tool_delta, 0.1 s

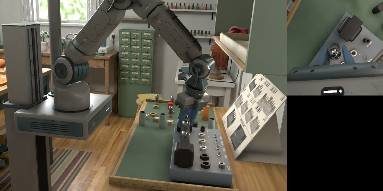R 165 386 1006, -14 97 21, 84 0 55, 38. Base. Camera 496, 1 28 96, 100 -4 0

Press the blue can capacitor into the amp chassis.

R504500486
